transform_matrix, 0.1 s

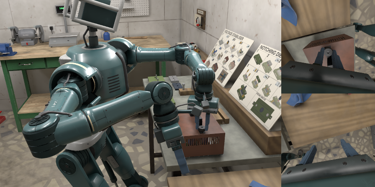R 443 -354 1053, 33 -10 -94, 31 -93 21, 80. L 474 -24 988, 0 0 -100, -100 8 0, 25. Base. Camera 534 -976 1524, -28 88 -38, 96 29 -4
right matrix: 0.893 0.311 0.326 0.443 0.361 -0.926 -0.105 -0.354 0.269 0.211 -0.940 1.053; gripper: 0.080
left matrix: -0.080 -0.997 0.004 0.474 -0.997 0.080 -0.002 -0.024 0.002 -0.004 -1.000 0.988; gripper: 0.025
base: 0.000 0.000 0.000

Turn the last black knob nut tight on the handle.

right matrix: 0.893 0.311 0.325 0.443 0.361 -0.926 -0.105 -0.354 0.269 0.211 -0.940 1.053
left matrix: -0.062 -0.998 0.005 0.474 -0.998 0.062 -0.002 -0.025 0.001 -0.005 -1.000 0.988; gripper: 0.019
